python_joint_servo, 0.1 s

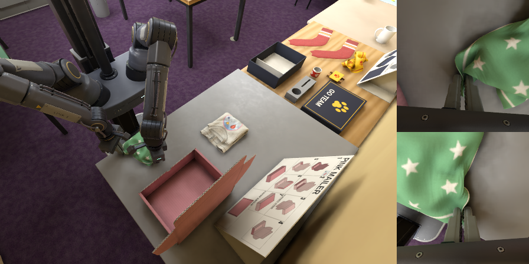R joints 24 36 26 131 -74 33 31, 346 -191 15, 7 5 -100, 58 -82 0, 3. L joints -28 67 5 74 -22 50 -64, 488 -102 15, -3 -8 -100, -94 35 0, 6. Torso joints 504. Base. Camera 889 -253 832, -39 39 -83, 69 73 2
right.servo_j([0.417, 0.624, 0.456, 2.293, -1.295, 0.576, 0.541])
right.gripper.move(0.003)
left.servo_j([-0.490, 1.175, 0.086, 1.297, -0.384, 0.873, -1.110])
left.gripper.move(0.006)
torso.move(0.504)
base.move(0.000, 0.000, 0.000)

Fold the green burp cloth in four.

right.servo_j([0.461, 0.569, 0.499, 2.296, -1.221, 0.577, 0.427])
right.gripper.move(0.000)
left.servo_j([-0.480, 1.135, 0.098, 1.325, -0.378, 0.876, -1.119])
left.gripper.move(0.001)
